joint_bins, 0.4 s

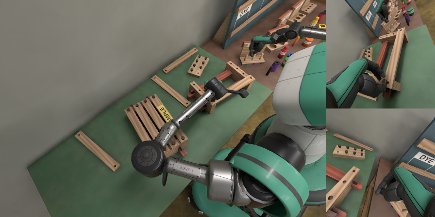R joints 82 116 -81 124 91 -40 25, 405 -438 111, 6 23 -97, 98 -19 1, 0, tips 9 53 118, 20 34 115, 6 45 64, -10 43 57, -22 41 52. L joints 95 37 -84 130 66 -65 38, 368 -54 131, 0 0 -100, -52 85 -1, 14, tips 15 -32 124, 24 -61 126, 6 -61 125, -10 -41 63, -22 -39 56. Torso joints 203. Base. Camera 157 421 828, 41 -32 -85, -69 -72 -6

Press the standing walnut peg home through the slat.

128 128 128 128 128 128 128 0 127 118 132 127 137 132 128 127 131 128 128 129 128 128 129 129 127 129 127 131 126 128 0 128 123 128 127 134 128 128 134 128 128 128 129 128 128 129 128 128 128 128
